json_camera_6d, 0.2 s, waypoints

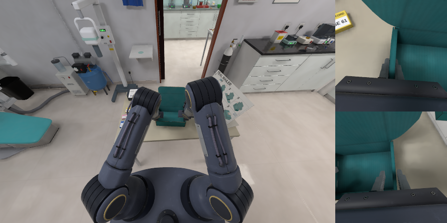R 131 31 871, 2 14 99, 100 4 -3, 30. L -85 36 950, 2 11 99, 100 3 -3, 9. Base. Head 0 52. Camera 790, 0 -62 -78
{"right": {"position": [0.131, 0.031, 0.871], "rotation": [0.041, -0.990, 0.134, 0.999, 0.038, -0.028], "gripper": 0.030}, "left": {"position": [-0.085, 0.036, 0.950], "rotation": [0.037, -0.993, 0.111, 0.999, 0.034, -0.028], "gripper": 0.009}, "base": [0.000, 0.000, 0.000], "head": [-0.001, 0.900]}

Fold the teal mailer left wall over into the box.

{"right": {"position": [0.119, -0.011, 0.819], "rotation": [0.041, -0.978, 0.204, 0.999, 0.036, -0.031], "gripper": 0.030}, "left": {"position": [-0.084, 0.041, 0.955], "rotation": [0.031, -0.995, 0.091, 0.999, 0.029, -0.026], "gripper": 0.000}, "base": [0.000, 0.000, 0.000], "head": [0.000, 0.900]}
